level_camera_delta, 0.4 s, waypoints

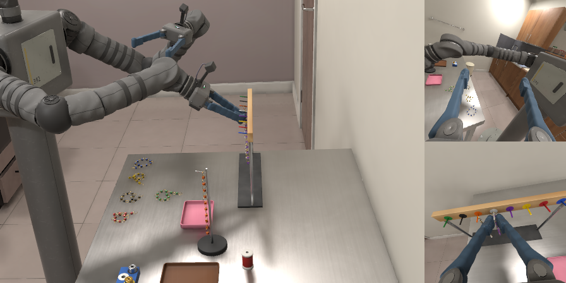R 43 670 1504, 83 56 -4, -5 0 -100, 4. L -228 522 1752, -56 7 -83, -82 -17 54, 124. Camera 871, -3 44 90, 100 6 0

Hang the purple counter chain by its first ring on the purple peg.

R477495500500500500501 L500500500
